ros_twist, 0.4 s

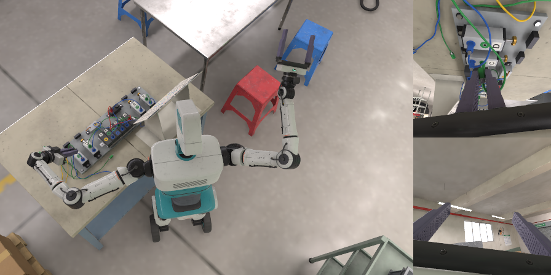R 382 -535 862, 74 -25 63, -13 -96 -23, 128. L 302 576 147, 41 -56 -72, 68 72 -17, 14. Base. Camera -562 187 1995, 41 -18 -90, -19 -98 10

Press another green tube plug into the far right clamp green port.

right_twist: {linear: {x: 0.000, y: 0.000, z: 0.000}, angular: {x: 0.00, y: 0.00, z: 0.00}}
right_gripper: {position: 0.128}
left_twist: {linear: {x: 0.001, y: 0.003, z: -0.096}, angular: {x: 0.25, y: -0.24, z: -0.32}}
left_gripper: {position: 0.000}
cmd_vel: {linear: {x: 0.000, y: 0.000}, angular: {z: 0.000}}
